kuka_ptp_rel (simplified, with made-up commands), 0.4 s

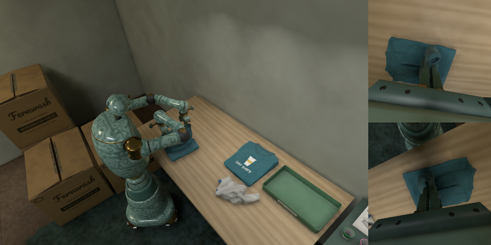R joints 92 16 -92 118 121 -109 141, 331 -13 188, -2 0 -100, 7 100 0, 4. L joints 91 2 -87 66 119 -111 -84, 522 -26 187, 0 0 -100, -7 -100 0, 5. Torso joints 346. Base. Camera -18 -1244 1428, 30 68 -67, 85 -51 -14

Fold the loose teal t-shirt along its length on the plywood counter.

R: PTP_REL {A1 -6.46, A2 -9.82, A3 -1.90, A4 -10.63, A5 -7.18, A6 0.85, A7 -0.37}
R: GRIP(4.5)
L: PTP_REL {A1 -5.06, A2 8.40, A3 -0.40, A4 6.38, A5 -5.61, A6 3.46, A7 -4.09}
L: GRIP(5.3)
